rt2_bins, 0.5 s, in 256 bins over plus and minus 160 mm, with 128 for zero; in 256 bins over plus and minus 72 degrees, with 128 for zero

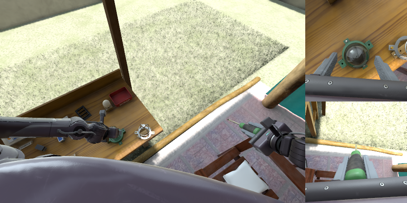R 405 -315 312, 61 18 -77, 71 -55 44, 29. L 347 285 105, 37 4 -93, 12 -99 0, 81. Base. Head 11 57. Camera 122 14 842, 53 11 -84, 20 -98 0

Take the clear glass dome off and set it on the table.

0 128 128 128 128 128 128 255 137 129 107 128 128 128 89 128 128 128 128 128
